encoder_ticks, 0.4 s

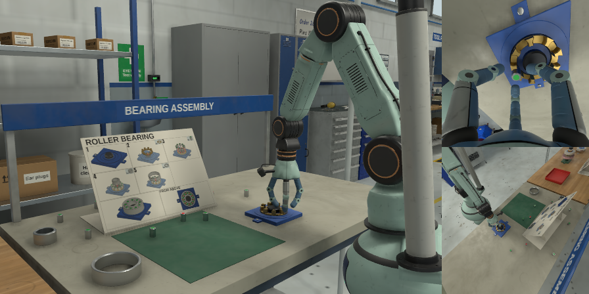R joints 26 16 132 7 26 38, 307 -156 928, 0 0 -100, 34 -94 0, 44, tips 0 -30 147, 26 15 147, -26 15 146. Torso joints 294. Base. Camera -72 1038 1327, 45 -88 -17, -89 -46 1
2346,2233,3549,2128,2345,2476,44,0,-30,147,26,15,147,-26,15,146,294,0,0,2048

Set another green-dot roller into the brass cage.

2308,2161,3561,2115,2336,2526,44,0,-30,147,26,15,147,-26,15,146,294,0,0,2048
